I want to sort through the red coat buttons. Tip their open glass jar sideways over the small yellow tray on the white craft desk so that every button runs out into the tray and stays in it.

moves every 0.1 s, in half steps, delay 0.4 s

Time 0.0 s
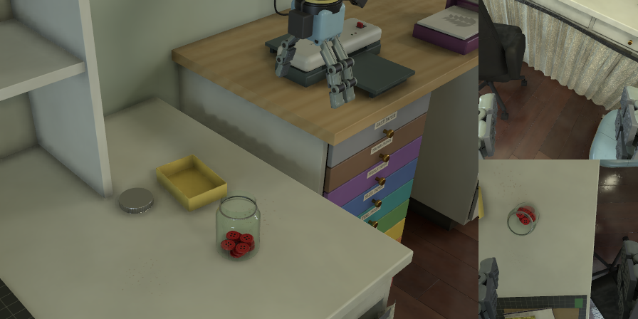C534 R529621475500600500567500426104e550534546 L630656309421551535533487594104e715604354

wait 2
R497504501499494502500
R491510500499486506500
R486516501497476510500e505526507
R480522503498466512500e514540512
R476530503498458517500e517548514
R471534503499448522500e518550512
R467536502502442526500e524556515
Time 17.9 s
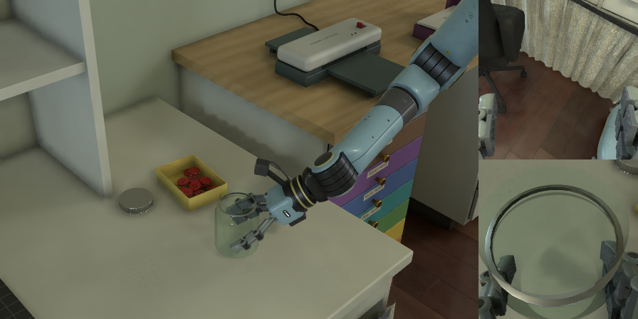C534 R499706487420560498498501600083e600637535 L630689309421551535533487594104e716636354

hold
R502502501500500500516
hold
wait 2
R502496501
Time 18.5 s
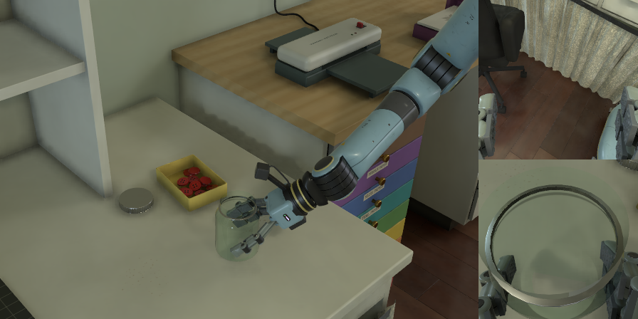C534 R500708487420560498498501600083e601638534 L630689309421551535533487594104e715636353

R509490500
R521480500
R538460501
R554440502
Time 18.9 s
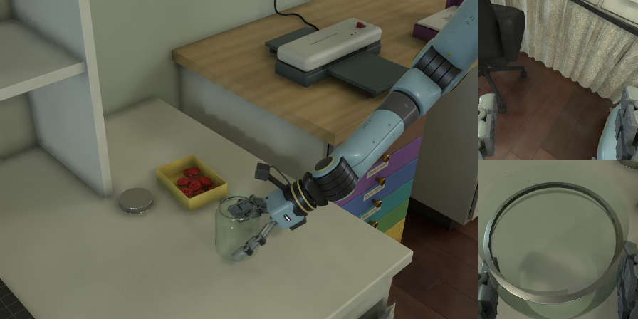C534 R500708487420560498498500600103e601639534 L630689309421551535533487594104e715636353

R558428502
R556422501
R555420500
R555418500
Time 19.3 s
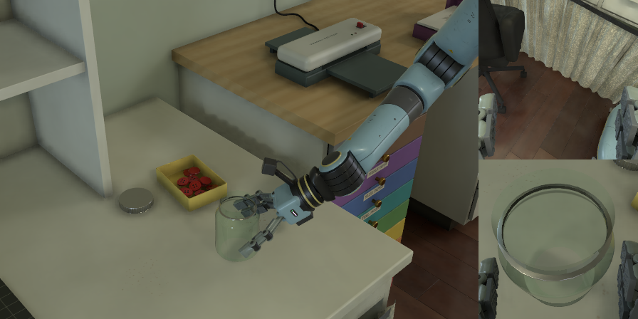C534 R504704487420560498498500600104e603636538 L630689309421551535533487594104e715636353

R550418500
R545424502
R533442502
R521462500
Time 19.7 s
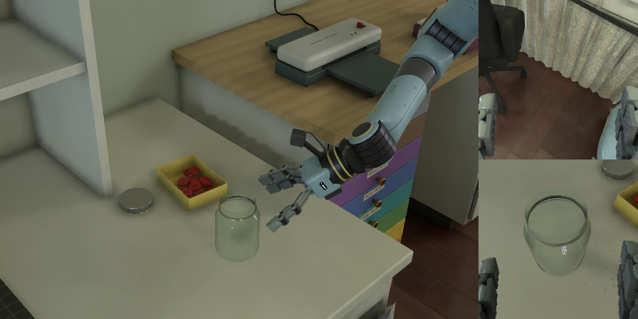C534 R516688487420560498498500600104e606626550 L630689309421551535533487594104e715636353

R509482500
hold
hold
hold
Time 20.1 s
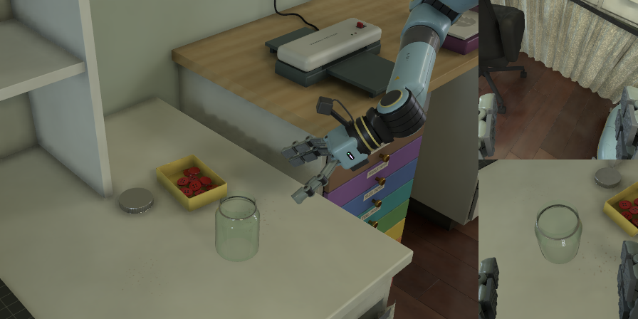C534 R526673488420560498498501600104e601614559 L630689309421551535533487594104e715636353

R500498500
hold
hold
hold
hold
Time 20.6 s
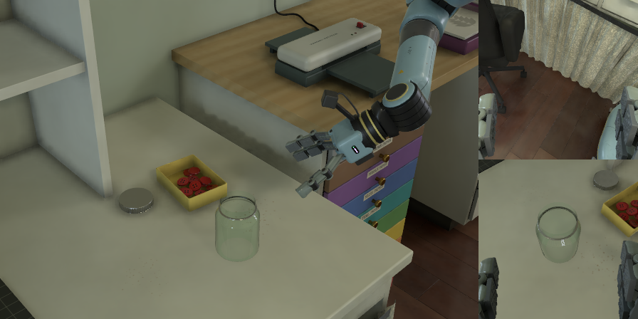C534 R527671488420560498498500600104e600613560 L630689309421551535533487594104e715636353

R500500500
hold
hold
hold
